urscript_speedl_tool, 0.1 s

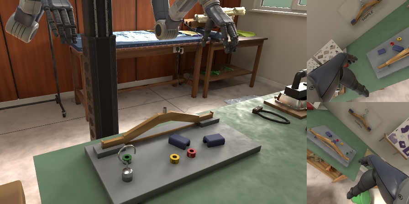R -260 129 735, 0 100 0, 57 0 -82, 96, tips 15 -12 123, 21 106 124, 4 106 125, -13 107 122, -28 104 102. L 228 166 850, 0 100 0, -57 0 82, 96, tips 15 12 123, 21 -106 124, 4 -106 125, -13 -107 122, -28 -104 102. Base. Camera 455, 1 42 91, 100 -3 0

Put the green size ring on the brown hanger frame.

speedl(in_tool([0.000, 0.000, 0.000, 0.00, 0.00, 0.00]), a=5) # right
rq_move(0) # right
set_thumb([0.000, 0.000, 0.000]) # right
set_index([0.000, 0.000, 0.000]) # right
set_middle([0.000, 0.000, 0.000]) # right
set_ring([0.000, 0.000, 0.000]) # right
set_little([0.000, 0.000, 0.000]) # right
speedl(in_tool([0.000, 0.000, 0.000, 0.00, 0.00, 0.00]), a=5) # left
rq_move(0) # left
set_thumb([0.000, 0.000, 0.000]) # left
set_index([0.000, 0.000, 0.000]) # left
set_middle([0.000, 0.000, 0.000]) # left
set_ring([0.000, 0.000, 0.000]) # left
set_little([0.000, 0.000, 0.000]) # left
set_base([0.232, -0.011, -0.11])
